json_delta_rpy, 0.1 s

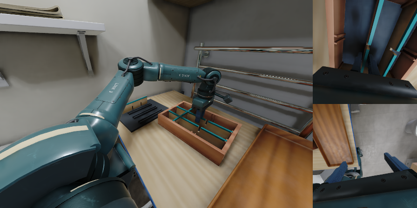R 348 -331 324, 0 0 -100, 0 -100 0, 110. L 522 234 49, 0 1 -100, -100 0 0, 18. Base. Head 48 29. Camera 90 67 361, 59 65 -48, 74 -67 0

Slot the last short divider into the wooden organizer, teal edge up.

{"left": {"position": {"x": -0.4, "y": 1.5, "z": 8.5}, "rotation": {"roll": 0.0, "pitch": 0.0, "yaw": 0.5}, "grip": 0.33}}
